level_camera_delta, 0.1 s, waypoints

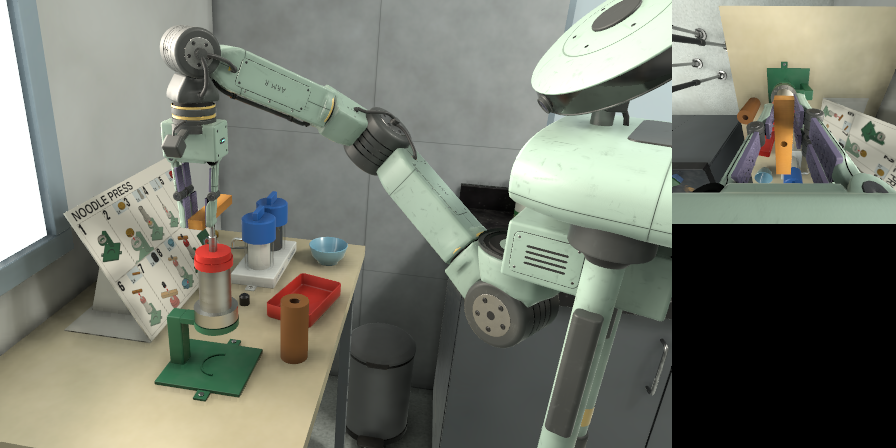R -202 312 794, 0 100 0, -98 0 17, 23. Base. Camera 644, 2 37 93, 100 -4 0

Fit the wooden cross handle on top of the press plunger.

R500504501500500500492 B500500500
